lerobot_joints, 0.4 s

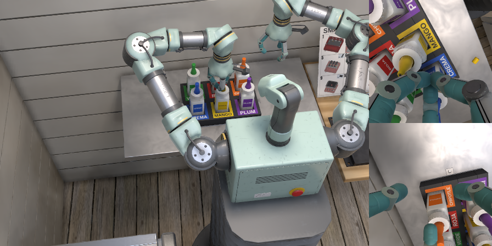R joints 106 28 -90 89 -117 119 65, 527 -129 237, 1 1 -100, -73 68 0, 60, tips 0 -38 146, 33 19 146, -33 19 146. L joints 119 29 -103 118 -96 96 -124, 399 99 217, 0 0 -100, -100 -1 0, 0, tips 0 8 147, 6 -4 147, -7 -4 147. Torso joints 395. Base. Camera -661 318 1497, 58 -5 -81, -11 -99 -2
{"right_j1.pos": 105.7, "right_j2.pos": 27.9, "right_j3.pos": -89.7, "right_j4.pos": 89.2, "right_j5.pos": -117.1, "right_j6.pos": 119.4, "right_j7.pos": 64.7, "right_grip.pos": 42, "right_thumb_x.pos": 0.0, "right_thumb_y.pos": -38.1, "right_thumb_z.pos": 146.3, "right_index_x.pos": 33.0, "right_index_y.pos": 19.0, "right_index_z.pos": 146.4, "right_middle_x.pos": -32.7, "right_middle_y.pos": 18.8, "right_middle_z.pos": 146.2, "left_j1.pos": 118.6, "left_j2.pos": 29.4, "left_j3.pos": -103.5, "left_j4.pos": 118.2, "left_j5.pos": -96.5, "left_j6.pos": 95.7, "left_j7.pos": -124.4, "left_grip.pos": 0, "left_thumb_x.pos": 0.0, "left_thumb_y.pos": 7.5, "left_thumb_z.pos": 147.2, "left_index_x.pos": 6.2, "left_index_y.pos": -3.7, "left_index_z.pos": 147.4, "left_middle_x.pos": -6.6, "left_middle_y.pos": -3.7, "left_middle_z.pos": 146.9, "t1.pos": 395.5, "forward.pos": 0.0, "left.pos": 0.0, "turn_left.pos": 0.0}

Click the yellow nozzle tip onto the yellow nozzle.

{"right_j1.pos": 105.7, "right_j2.pos": 27.9, "right_j3.pos": -89.7, "right_j4.pos": 89.2, "right_j5.pos": -117.1, "right_j6.pos": 119.4, "right_j7.pos": 64.7, "right_grip.pos": 43, "right_thumb_x.pos": 0.0, "right_thumb_y.pos": -38.8, "right_thumb_z.pos": 146.4, "right_index_x.pos": 33.2, "right_index_y.pos": 19.4, "right_index_z.pos": 146.5, "right_middle_x.pos": -32.9, "right_middle_y.pos": 19.0, "right_middle_z.pos": 146.1, "left_j1.pos": 120.2, "left_j2.pos": 33.5, "left_j3.pos": -102.0, "left_j4.pos": 121.3, "left_j5.pos": -96.0, "left_j6.pos": 98.4, "left_j7.pos": -97.2, "left_grip.pos": 20, "left_thumb_x.pos": 0.0, "left_thumb_y.pos": 22.4, "left_thumb_z.pos": 146.8, "left_index_x.pos": 19.6, "left_index_y.pos": -11.9, "left_index_z.pos": 146.9, "left_middle_x.pos": -19.1, "left_middle_y.pos": -10.8, "left_middle_z.pos": 146.5, "t1.pos": 395.5, "forward.pos": 0.0, "left.pos": 0.1, "turn_left.pos": 0.0}
